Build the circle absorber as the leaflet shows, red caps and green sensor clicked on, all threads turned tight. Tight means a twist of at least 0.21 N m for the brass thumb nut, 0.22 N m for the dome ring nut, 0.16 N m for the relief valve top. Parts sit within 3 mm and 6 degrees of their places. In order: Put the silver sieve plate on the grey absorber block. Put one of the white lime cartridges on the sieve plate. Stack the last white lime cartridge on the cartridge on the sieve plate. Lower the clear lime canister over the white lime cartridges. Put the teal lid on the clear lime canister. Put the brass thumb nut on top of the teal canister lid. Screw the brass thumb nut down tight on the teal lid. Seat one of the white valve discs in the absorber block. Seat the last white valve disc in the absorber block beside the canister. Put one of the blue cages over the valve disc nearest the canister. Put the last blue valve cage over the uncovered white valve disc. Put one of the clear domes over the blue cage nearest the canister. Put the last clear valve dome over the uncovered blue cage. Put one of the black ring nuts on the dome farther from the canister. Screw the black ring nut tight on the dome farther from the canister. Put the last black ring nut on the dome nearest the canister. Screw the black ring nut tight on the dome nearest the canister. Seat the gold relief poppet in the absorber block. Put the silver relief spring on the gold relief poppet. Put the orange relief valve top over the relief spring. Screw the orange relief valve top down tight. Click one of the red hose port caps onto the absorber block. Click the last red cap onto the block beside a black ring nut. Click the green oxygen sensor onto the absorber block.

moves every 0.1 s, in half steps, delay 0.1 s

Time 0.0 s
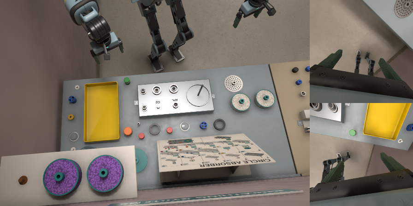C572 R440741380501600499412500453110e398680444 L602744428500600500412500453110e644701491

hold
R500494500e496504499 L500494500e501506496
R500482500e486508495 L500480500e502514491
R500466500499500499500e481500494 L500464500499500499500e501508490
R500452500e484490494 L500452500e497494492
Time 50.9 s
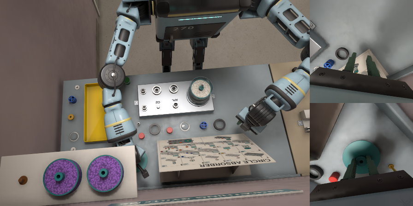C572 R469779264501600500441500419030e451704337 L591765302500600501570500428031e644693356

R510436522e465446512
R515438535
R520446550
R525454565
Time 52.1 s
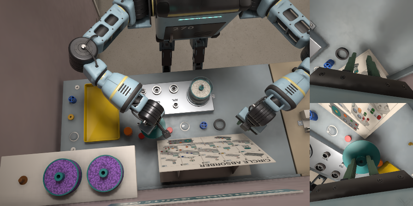C572 R492749301501600499441500419030e432678347 L591765302500600501570500428031e644693356

R577464561
R577464561
R575460560
R575464560e549468490
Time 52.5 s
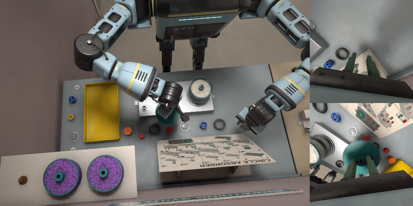C572 R509741315500600500441500419030e440671345 L591765302500600501570500428031e644693356

R575466560e554466494
R578464559e559468494
R577466561e562468497
R575466560
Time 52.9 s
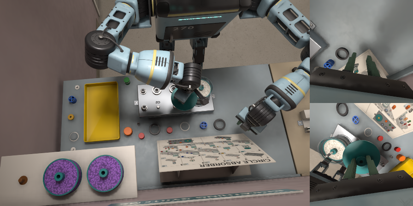C572 R526733328500600500441500419030e452664343 L591765302500600501570500428031e644693356

R573474557
R562490548
R547504537
R527516521
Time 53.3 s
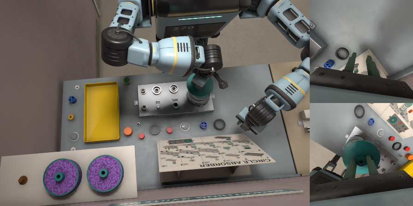C572 R542728340500600500441500419030e466659343 L591765302500600501570500428031e644693356

R509522508
R501516501
R499508499
hold
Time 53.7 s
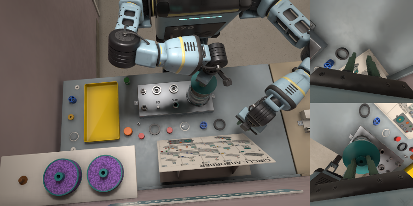C572 R545732343501600500441501419030e470660342 L591765302500600501570500428031e644693356

hold
R500500500
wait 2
R500502500499498499500
R501506499
R501508499e503500500
